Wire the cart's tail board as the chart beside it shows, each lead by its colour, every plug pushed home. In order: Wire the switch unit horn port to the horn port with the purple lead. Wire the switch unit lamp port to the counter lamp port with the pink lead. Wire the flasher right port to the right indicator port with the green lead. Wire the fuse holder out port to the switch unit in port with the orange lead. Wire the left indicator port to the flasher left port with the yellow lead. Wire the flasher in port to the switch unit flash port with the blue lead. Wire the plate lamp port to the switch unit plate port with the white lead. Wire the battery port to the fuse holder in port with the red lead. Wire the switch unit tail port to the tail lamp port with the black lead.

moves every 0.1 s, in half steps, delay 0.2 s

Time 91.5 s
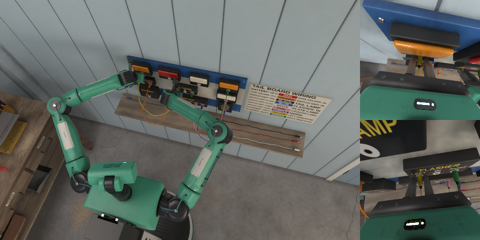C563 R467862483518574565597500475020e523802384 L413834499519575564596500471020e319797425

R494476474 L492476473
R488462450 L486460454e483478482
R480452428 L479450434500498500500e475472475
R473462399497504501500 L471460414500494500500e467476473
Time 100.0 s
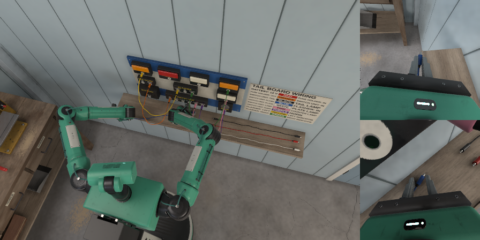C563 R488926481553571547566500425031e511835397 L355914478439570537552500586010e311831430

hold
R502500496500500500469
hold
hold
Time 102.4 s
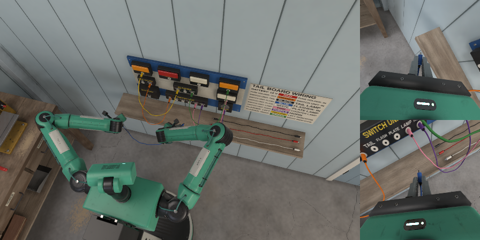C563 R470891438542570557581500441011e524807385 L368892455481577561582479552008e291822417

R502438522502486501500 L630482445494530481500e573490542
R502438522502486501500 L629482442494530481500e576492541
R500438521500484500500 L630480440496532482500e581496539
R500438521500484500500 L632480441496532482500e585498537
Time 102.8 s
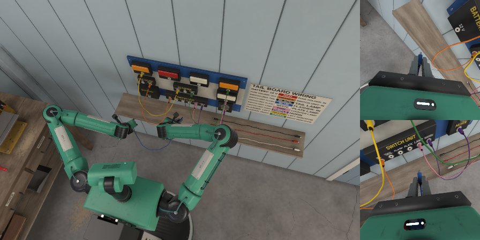C563 R470877442535571562587500451011e527798378 L394887444507579560589468533011e301818424

R503440520500486500500 L631480443494532481500e586500530
R502440522500486500500 L632480441494532481500e585500528
R500440521501484498500 L629482442494530481500e587508524
R502440522501484498500 L629482451497530480500e584512520
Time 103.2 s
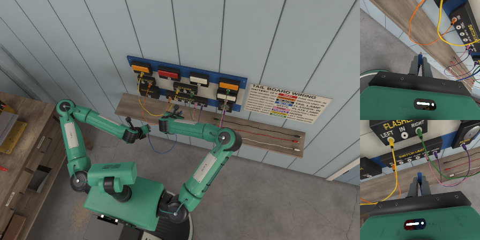C563 R470865447528571565592500461011e531792372 L422883432531579554589457513011e319817432

R503444529502486501500 L627482489503528481500e571514516
R506454535502490501500 L620484530509524482500
R508474536500494500500 L592492579512514486500
R508488536 L565496612517506489500
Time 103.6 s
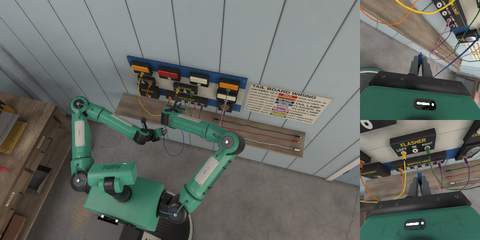C563 R471853453520571568596500471011e533788367 L449879427551573546584446494011e337818436

R507496533 L547500628521502491500e512520504
R506496531 L540500628520500493500e512518504
R509496530 L535500616517500493500e519520503
R510498528 L529502598514500494500e519518503
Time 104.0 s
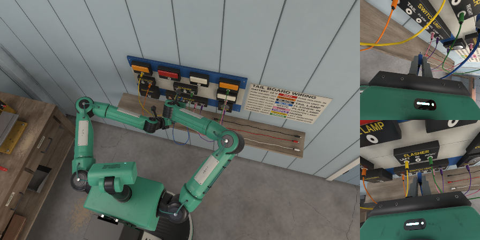C563 R473850462519571568596500473011e533789368 L463878451558563552579442482011e342822437

R509498530 L520498572e517512502
R507498529 L513498548
R504498518 L506498523
L501500507502500501500
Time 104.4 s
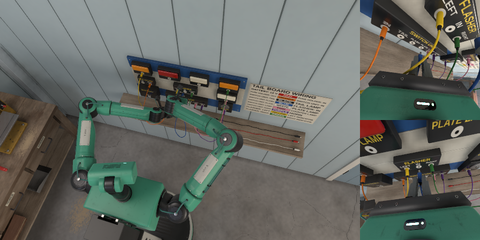C563 R475850468519571568596500473011e532790370 L468879468560557556578441477011e345825438

hold
L498498499
hold
hold
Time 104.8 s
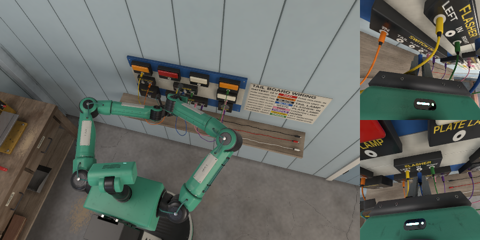C563 R475850470519571568596500473011e531791371 L468879471560557556578442477011e346825438

L498500499
L497500501
hold
hold
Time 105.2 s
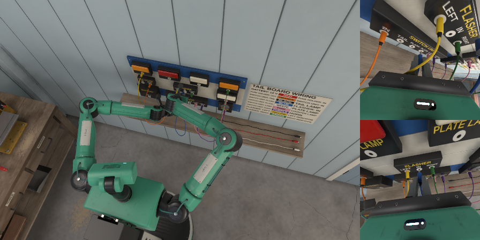C563 R475850470519571568596500473011e531791371 L468879472560557557578442477011e346825438

R498498499
hold
hold
R498510499 L499510502
R498526504500498500500 L501526507501500498500
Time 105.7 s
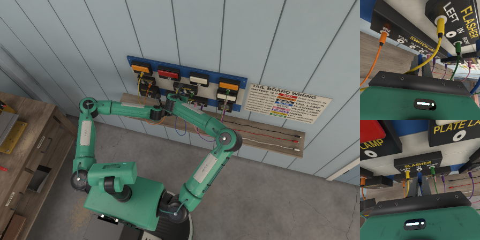C563 R475850470519571568596500473011e531791371 L468879472560557557578442477011e346825438

R500542509500496500500 L501540512
R502546513500496500500 L503544515
R503536515 L503536520
R503520520500498500500 L504522522
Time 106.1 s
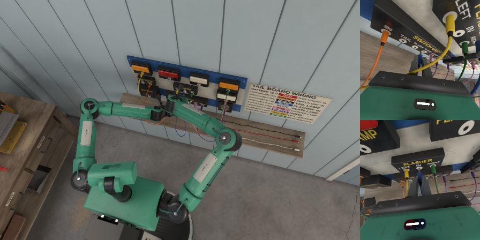C563 R475856471518571568597500474011e531794373 L468884474560557557577441477011e346830439

R504508518 L505506521
R504500514 L504500514
R503496511 L503498511
R502496513 L503498511
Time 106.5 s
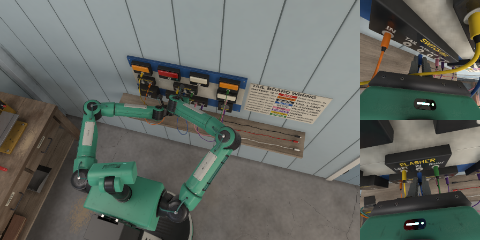C563 R476862476517571568597500475011e531797376 L469890479560556557577441477011e348834439

R502496513 L505498512
R503498515 L506498514
R504498518 L507498517
R504498518504498500500 L507498517
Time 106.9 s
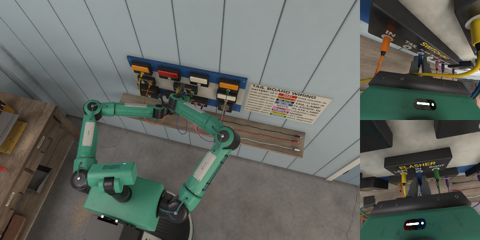C563 R477861477518572567597500475011e530798376 L469890480560557557578441477011e348833439

R502498513 L505498512
hold
hold
hold
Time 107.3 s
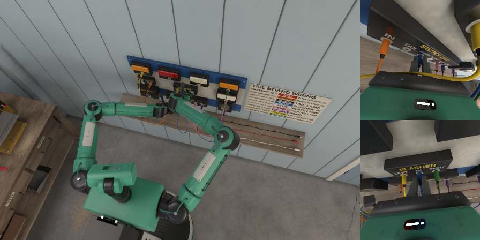C563 R477861478517572568597500475011e530799377 L470890481560557556578441477011e349833439

hold
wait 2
R501498507503500499500 L502498505e504498500
R499498502500500500514 L500498500501500498500
R498498499500500500509 L499498497
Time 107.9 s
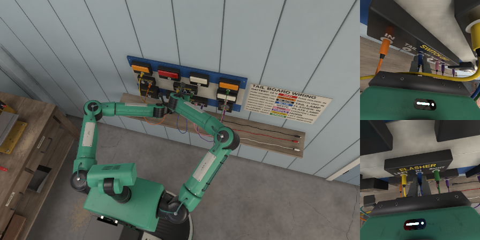C563 R477861478517572568597500475011e530799377 L470890481560557556578441477011e349833439

hold
hold
R498494495
R496486486
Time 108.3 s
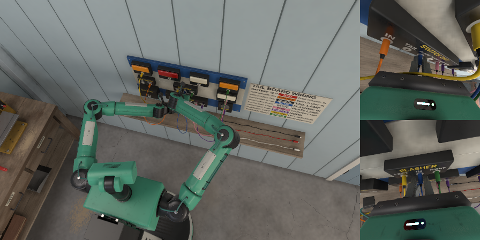C563 R477862479518572567597500475020e530798377 L470890481560557556577441477011e349833439

R492474473
R485458449
R477452424500504500500e506462467 L501498498500500500515
R473464399497510501500e502458467 L501498498500500500509
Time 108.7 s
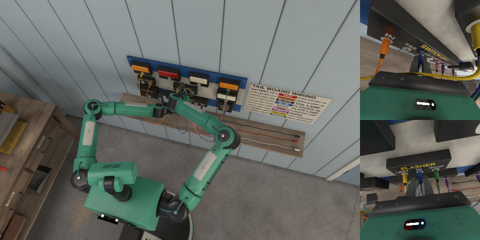C563 R476859476517572567597500475020e531796375 L470890481560557556577441477011e349833439

R469482381493516501500e498460470 L499496497
R465492370493520501500e493464478 L495486488
R467498367493522501497e489466483 L490474472
R484510369491526500507e490472485 L482458449499498502500
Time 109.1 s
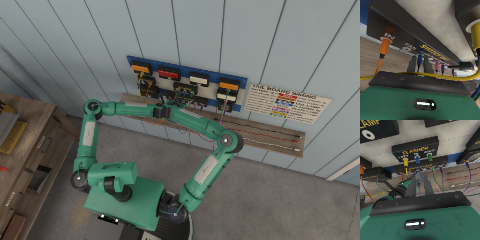C563 R471852456521573565595500469020e532787368 L470890481560557556577441477020e349833439

R506530371491534500500e494482490 L475452425498496504500
R542554396494542499500e504502497 L466464402494490506500
R577576421495546497500e517522502 L460482381491484509500
R595588442496546498500e527540505 L456492374490482510500
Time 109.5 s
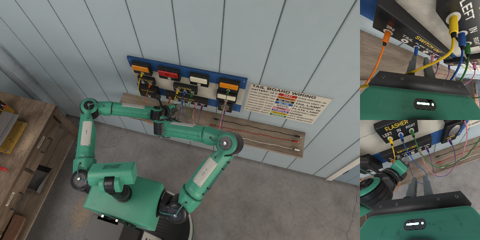C563 R468854428533576556587498452017e531781364 L467882471559558557578441478020e345828438

R600590454497546496500e533546506 L455496373489480512497
R598590457498544495500e533552506 L450504378488474514500
R599590456498544495500e536556501 L445514387486468517500
R597588455497544496500e536558497 L446528423487460520500
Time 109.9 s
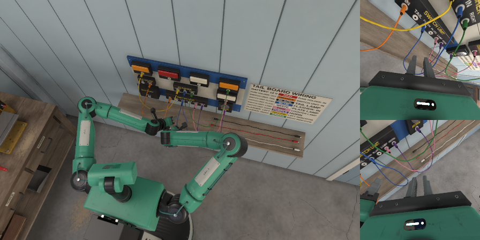C563 R487872415550576540567495426017e536788364 L458880445548565559584446492017e346822438

R598588457497548496500 L449538456489456524500
R597590459500546496500e551586486 L454548484489456524500
R592586461500544496500e553590478 L458548498490456522500
R585578460497540496500 L457550500492456523500
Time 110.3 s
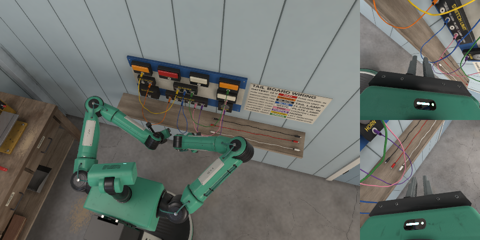C563 R508891406563575520539492408017e545800363 L448885428522576561588458521017e358821437

R571564465499534497500e534564475 L457546500492458523500e537522495
R548548474499524497500e529560475 L456546497492458523500e540502494
R530530482501516498500e517542484 L458544498493458521500e542482489
R515512492501508498500e507518495 L460544499491458520500e544474485
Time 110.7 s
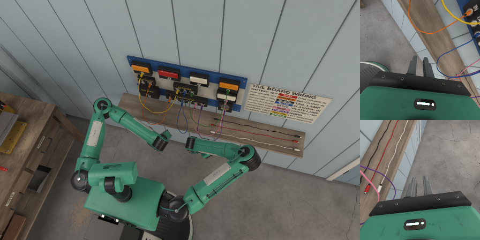C563 R527908399568573500510491401017e555816357 L439896428490581557583475551017e366826437

R504502497 L460544499491458520500e541482488
L462538498492464519500e529502493
L468532496494470515500
L478524495496476512500
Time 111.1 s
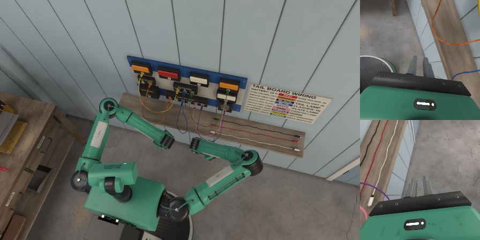C563 R532913396569573495502491400017e557822355 L431906427461581544565491575017e375822435

L486514497498484508500
L492506498498492504500
hold
hold
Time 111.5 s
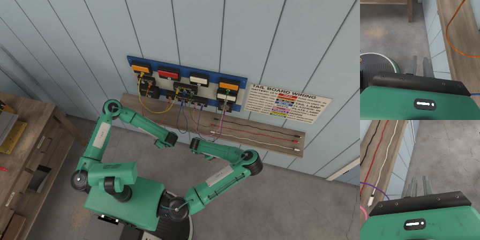C563 R532913396569573495503491400017e557821355 L426912427446578533551499586017e378826435

hold
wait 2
R496496500
hold
hold
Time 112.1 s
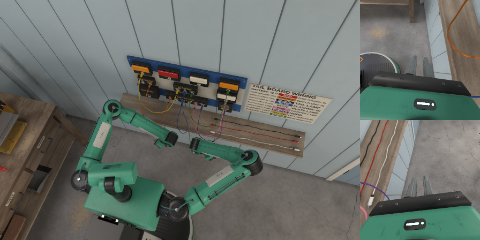C563 R532913396569573495503491400017e557821355 L426912427446578532550500587017e378827435

hold
B500498500
B500492500
B500482500
B500473500
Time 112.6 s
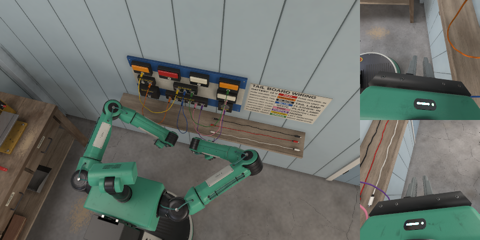C563 R532913396569572495503491400017e557821355 L426912427446578532550500587017e378827435

B500464499
B500456499
B500448499
B500443499
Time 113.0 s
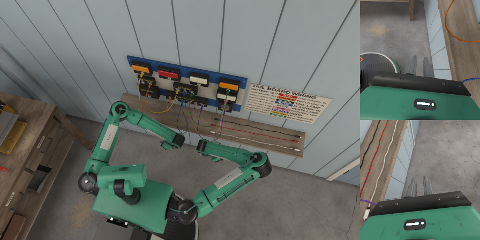C563 R542912394569572495503491400017e568821352 L436912424446578532550500586017e389827432

B500437499
B500433498
B500431498
B501431499
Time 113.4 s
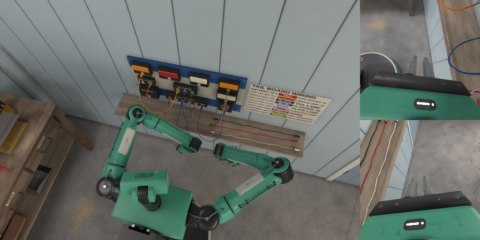C563 R565913387569572495502491400017e591821345 L460912417446578532551500586017e412827425

B501430499
B500431498
B500434498
B500438499
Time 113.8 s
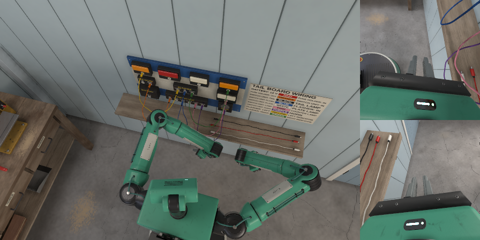C563 R598913377569573495502491400017e620821336 L493912408446578532551500586017e442827418

B500444499
B500450499
B500458499
B500466499
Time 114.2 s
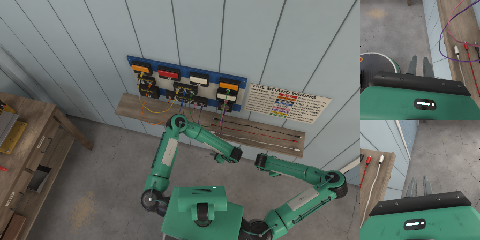C563 R623913369568573495501491400017e646821328 L519912401446578532551500586017e468827410

B500475499
B500484500
hold
hold
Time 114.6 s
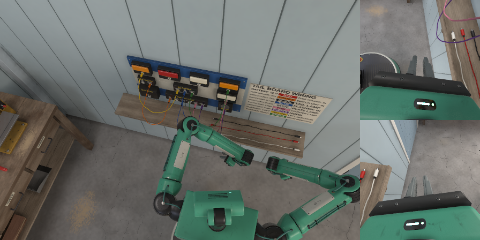C563 R637913365568573494501491400017e661821324 L532912397446578532551500586017e483827406

hold
hold
hold
hold
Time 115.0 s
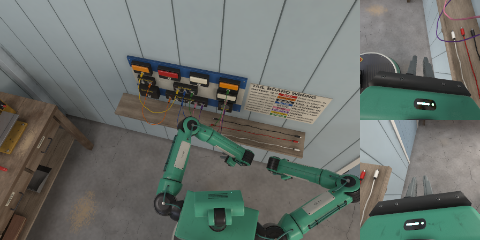C563 R637912365569572494501491400017e662821323 L532912397446578532551500586017e484827406

hold
hold
R504502514501504498500 L500502513502496501500
R514508533503510499500 L504508531503490504500
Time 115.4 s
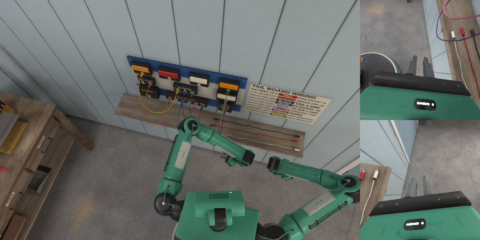C563 R637913365569573494501491400017e662821323 L532912397446578532551500586017e484827405

R527514560505516498500 L508516557502482505500
R535518582507522495500 L511522576502476508500
R539522592509526496500 L513524586504474509500
R539522589508524498500 L512522584505474507500
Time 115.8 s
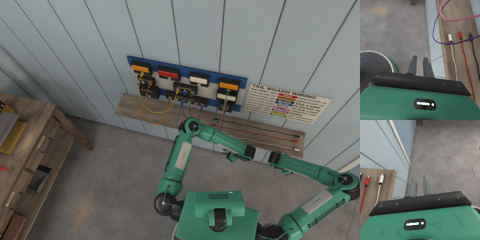C563 R641915374569572490492494401017e660823326 L533915406440575528543501590017e485829405

R529514568506518497500 L509516564504480505500
R518508546506512497500 L507508542503488504500
R507502520 L501502519504494502500
L500500504
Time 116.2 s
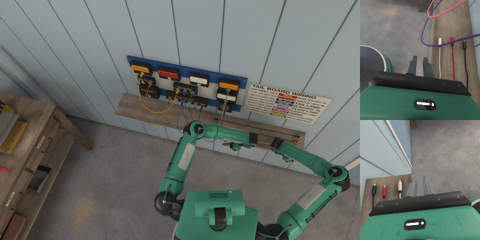C563 R649920391568571482476499403017e654828336 L536919422432571518527501596017e491836404

R498496499500500500500
hold
R497498501
R497498501
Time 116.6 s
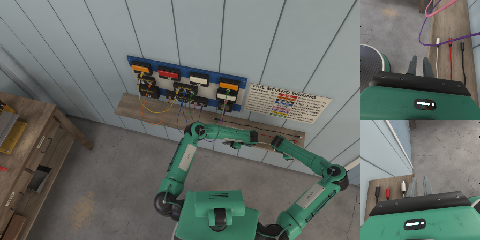C563 R649920393568571482474500403017e653829338 L536920423431571518525500597017e492837403

R501500512
R500502525
R502504539
R502504547
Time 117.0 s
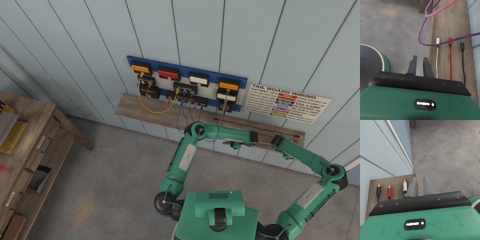C563 R650921395568571482474500403017e653830338 L536920423432571518525500597017e492837403

R502506547
R503506540
R502510526
R501516512
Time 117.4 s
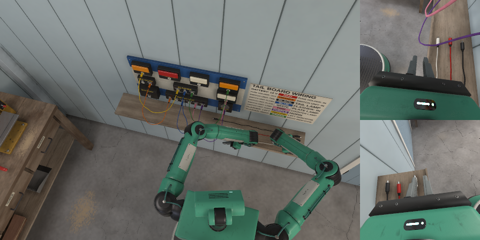C563 R650922405568571481474499403017e648832344 L536920424432571518525500597017e492837403

R498518504e490512510
R498514499e493510510
R498508499e494508506
Re496508503
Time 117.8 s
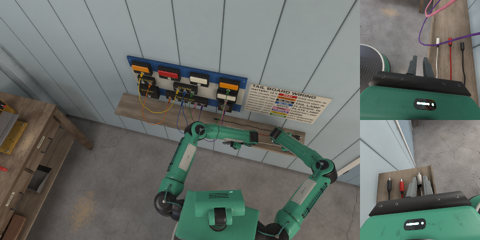C563 R651926408568571482474500403017e645835347 L536920423432571518525500597017e492837403

hold
R498496499500500500483
hold
hold
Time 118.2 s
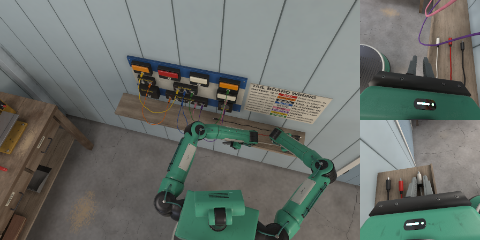C563 R651927408568571482474500403017e645836347 L536920423432571518525500597017e492837403

hold
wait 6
R499496497
R500496496
hold
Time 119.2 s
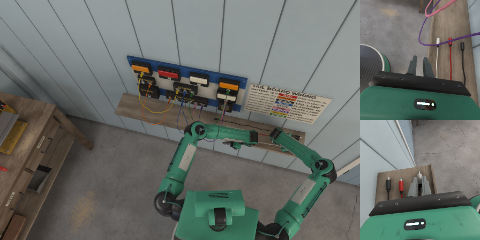C563 R651927408568571482474500403011e645836347 L536920423432571518525500597017e492837403

hold
hold
R502484492
R512470486
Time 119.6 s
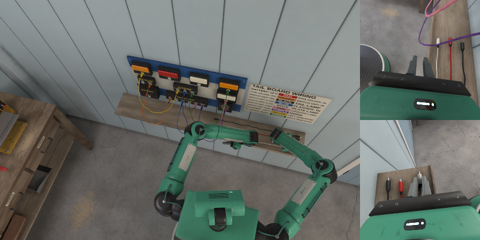C563 R651927407568571482474500403011e645835347 L536920423432571518525500597017e492837403

R541466483
R567472486e530494466
R582482483e535512460
R585488482
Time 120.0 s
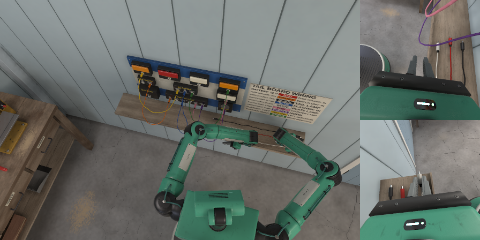C563 R657922405568571482474500403011e648832343 L536920423432571518525500597017e492837403

R587492478
R580494477
R563496480
R542496486
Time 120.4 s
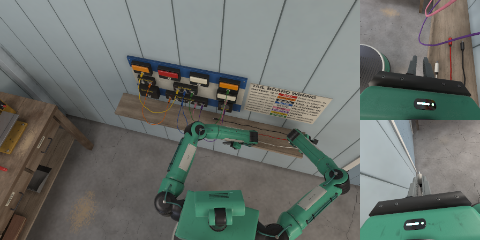C563 R676920401568571482474500403011e656833334 L536920423432571518525500597017e492837403

R520496493
hold
hold
L508500506
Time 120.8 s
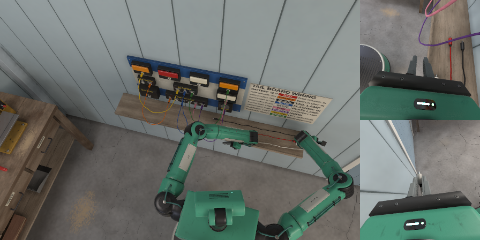C563 R684920399568571482474500403011e659833330 L536920423432571518525500597017e492837403

L519500515
L530502521
L535504523
L538506527498500499500
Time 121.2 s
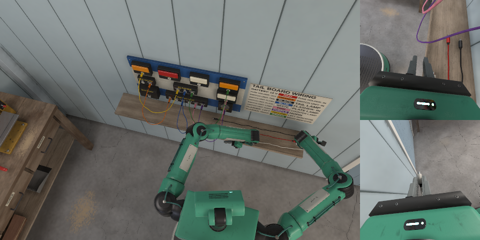C563 R684920399568571482474500403011e659833330 L539920426432571518525500597017e494838402

L538504527
L536504526500500500500
L532506522
L520512513
